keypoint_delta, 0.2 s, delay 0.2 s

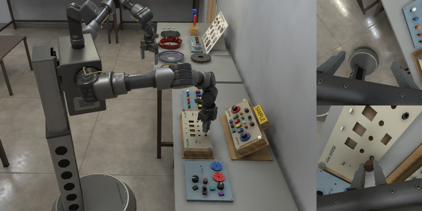R 255 969 1274, 1 100 0, 67 0 74, 20. L -52 801 1765, 0 100 0, 71 0 -70, 110. Camera 1069, 0 54 84, 100 0 0

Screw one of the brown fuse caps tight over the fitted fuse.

R504510507506499504493499499 L500500499
